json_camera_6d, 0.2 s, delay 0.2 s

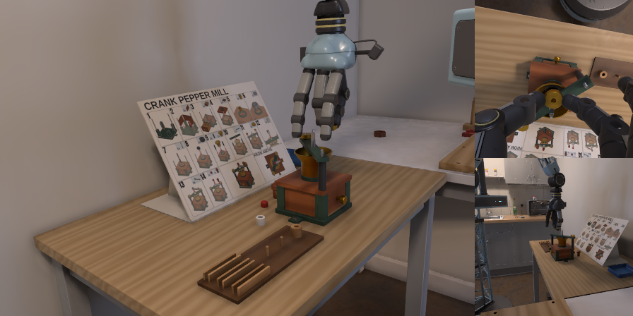R 196 -80 875, 6 96 28, -57 27 -78, 21, tips 0 -24 175, 30 94 176, 0 21 177, -30 94 176. Base. Camera 1212, -6 -96 -28
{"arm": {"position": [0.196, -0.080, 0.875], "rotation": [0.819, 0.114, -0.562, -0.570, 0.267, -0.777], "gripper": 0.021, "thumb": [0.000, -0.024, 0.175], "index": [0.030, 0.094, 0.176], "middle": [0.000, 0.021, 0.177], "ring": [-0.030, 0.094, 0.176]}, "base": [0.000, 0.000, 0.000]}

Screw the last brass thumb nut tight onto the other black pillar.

{"arm": {"position": [0.180, -0.064, 0.843], "rotation": [0.991, -0.086, 0.102, 0.122, 0.274, -0.954], "gripper": 0.007, "thumb": [0.000, -0.016, 0.173], "index": [0.030, 0.094, 0.176], "middle": [0.000, 0.009, 0.173], "ring": [-0.030, 0.094, 0.176]}, "base": [0.000, 0.000, 0.000]}
